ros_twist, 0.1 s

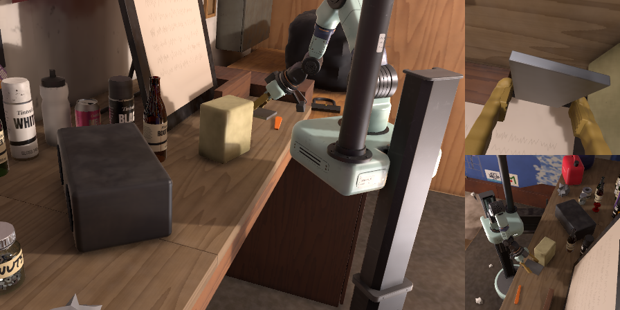R 415 95 102, 58 39 -71, -56 83 0, 69. Camera -681 726 517, 81 -42 -42, -43 -90 7

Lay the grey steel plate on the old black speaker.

twist: {linear: {x: 0.002, y: -0.002, z: 0.088}, angular: {x: 0.00, y: 0.00, z: 0.00}}
gripper: {position: 0.056}
